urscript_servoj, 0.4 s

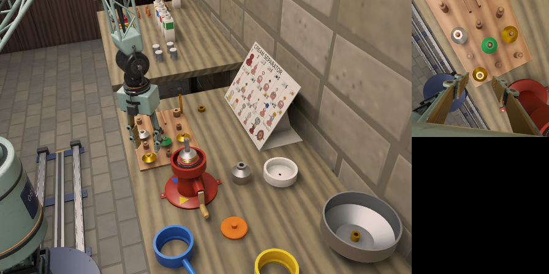R joints -15 42 135 -3 3 -37, 545 135 86, 0 0 -100, 82 -58 0, 72. Torso joints 161. Camera 487 -977 974, 20 76 -62, 96 -28 -4
servoj([-0.2582, 0.7328, 2.3630, -0.0552, 0.0512, -0.6434])
rq_move(151)
set_torso([0.161])

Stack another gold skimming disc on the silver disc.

servoj([-0.2580, 0.7704, 2.3673, 0.0090, 0.0037, -0.7069])
